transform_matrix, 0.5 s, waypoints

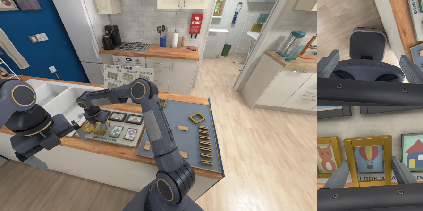R 593 -177 66, 10 -2 -99, -87 -48 -8, 74. L 378 -5 281, 0 0 -100, 0 -100 0, 110. Base. Head -50 42. Camera 27 -64 645, 47 -57 -67, -77 -64 0
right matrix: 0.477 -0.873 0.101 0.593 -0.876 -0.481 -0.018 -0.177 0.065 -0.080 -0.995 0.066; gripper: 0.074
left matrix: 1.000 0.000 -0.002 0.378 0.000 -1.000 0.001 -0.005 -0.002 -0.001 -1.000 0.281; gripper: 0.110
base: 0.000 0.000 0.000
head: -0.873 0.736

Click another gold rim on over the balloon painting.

right matrix: 0.478 -0.872 0.105 0.595 -0.876 -0.482 -0.016 -0.175 0.065 -0.084 -0.994 0.058; gripper: 0.062
left matrix: 1.000 0.000 -0.001 0.378 0.000 -1.000 0.001 -0.005 -0.001 -0.001 -1.000 0.281
head: -0.872 0.736
